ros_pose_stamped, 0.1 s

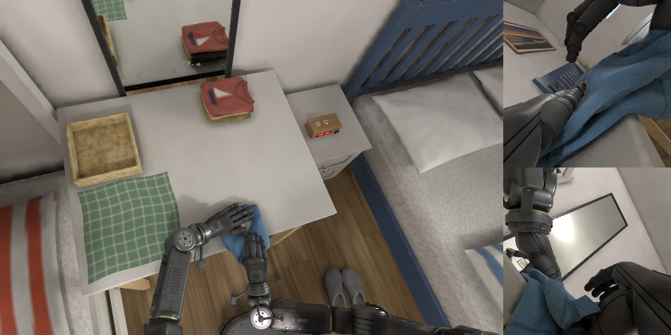R 461 53 828, 88 -30 -36, 40 6 92, 70, tips 12 -4 104, 18 78 105, 4 79 105, -10 79 102, -23 80 90. L 532 84 772, 7 -41 -91, -16 89 -42, 26, tips 48 -87 62, 22 -120 82, 4 -129 85, -15 -122 82, -33 -103 71. Base. Camera 365 231 1748, 32 -27 -91, -36 -92 15
right_pose: {position: {x: 0.4607, y: 0.0534, z: 0.8276}, orientation: {x: 0.623, y: 0.541, z: 0.283, w: 0.489}}
right_gripper: {position: 0.0702}
right_thumb: {thumb_x: 0.0120, thumb_y: -0.0040, thumb_z: 0.1038}
right_index: {index_x: 0.0177, index_y: 0.0785, index_z: 0.1054}
right_middle: {middle_x: 0.0035, middle_y: 0.0791, middle_z: 0.1050}
right_ring: {ring_x: -0.0100, ring_y: 0.0790, ring_z: 0.1024}
right_little: {little_x: -0.0233, little_y: 0.0798, little_z: 0.0898}
left_pose: {position: {x: 0.5324, y: 0.0836, z: 0.7724}, orientation: {x: -0.086, y: 0.973, z: -0.215, w: 0.017}}
left_gripper: {position: 0.0256}
left_thumb: {thumb_x: 0.0481, thumb_y: -0.0865, thumb_z: 0.0624}
left_index: {index_x: 0.0223, index_y: -0.1205, index_z: 0.0815}
left_middle: {middle_x: 0.0038, middle_y: -0.1289, middle_z: 0.0854}
left_ring: {ring_x: -0.0147, ring_y: -0.1220, ring_z: 0.0818}
left_little: {little_x: -0.0333, little_y: -0.1029, little_z: 0.0711}
base: {forward: 0.0000, left: 0.0000, turn_left: 0.000}

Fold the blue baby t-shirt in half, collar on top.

right_pose: {position: {x: 0.4610, y: 0.0534, z: 0.8288}, orientation: {x: 0.623, y: 0.541, z: 0.283, w: 0.489}}
right_gripper: {position: 0.0662}
right_thumb: {thumb_x: 0.0125, thumb_y: -0.0005, thumb_z: 0.1041}
right_index: {index_x: 0.0180, index_y: 0.0783, index_z: 0.1059}
right_middle: {middle_x: 0.0036, middle_y: 0.0789, middle_z: 0.1050}
right_ring: {ring_x: -0.0100, ring_y: 0.0792, ring_z: 0.1024}
right_little: {little_x: -0.0232, little_y: 0.0796, little_z: 0.0902}
left_pose: {position: {x: 0.5325, y: 0.0836, z: 0.7721}, orientation: {x: -0.086, y: 0.973, z: -0.214, w: 0.017}}
left_gripper: {position: 0.0245}
left_thumb: {thumb_x: 0.0473, thumb_y: -0.0870, thumb_z: 0.0625}
left_index: {index_x: 0.0223, index_y: -0.1202, index_z: 0.0818}
left_middle: {middle_x: 0.0039, middle_y: -0.1287, middle_z: 0.0857}
left_ring: {ring_x: -0.0146, ring_y: -0.1216, ring_z: 0.0820}
left_little: {little_x: -0.0333, little_y: -0.1025, little_z: 0.0719}
base: {forward: -0.0001, left: 0.0000, turn_left: 0.000}
